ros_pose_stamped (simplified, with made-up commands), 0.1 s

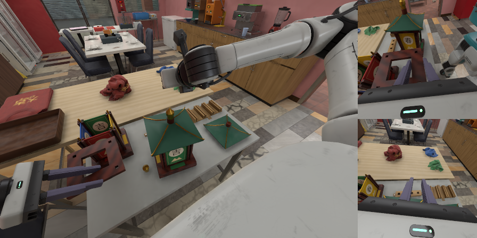R 533 -263 358, 80 -19 -57, -24 -97 0, 28. L 402 98 202, 0 -82 -58, -100 0 0, 41. Base. Head -32 45. Camera 139 -43 607, 60 -37 -71, -53 -85 0
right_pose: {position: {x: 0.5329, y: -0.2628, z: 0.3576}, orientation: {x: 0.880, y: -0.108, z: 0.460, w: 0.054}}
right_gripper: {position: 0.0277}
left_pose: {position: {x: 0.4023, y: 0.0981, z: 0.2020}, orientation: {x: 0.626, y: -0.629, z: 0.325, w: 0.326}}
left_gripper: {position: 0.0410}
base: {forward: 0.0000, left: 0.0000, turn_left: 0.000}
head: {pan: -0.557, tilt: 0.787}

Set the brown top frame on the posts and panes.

right_pose: {position: {x: 0.5329, y: -0.2628, z: 0.3575}, orientation: {x: 0.880, y: -0.108, z: 0.460, w: 0.054}}
left_pose: {position: {x: 0.4185, y: 0.0940, z: 0.2489}, orientation: {x: 0.623, y: -0.629, z: 0.328, w: 0.329}}
left_gripper: {position: 0.0310}
head: {pan: -0.554, tilt: 0.787}
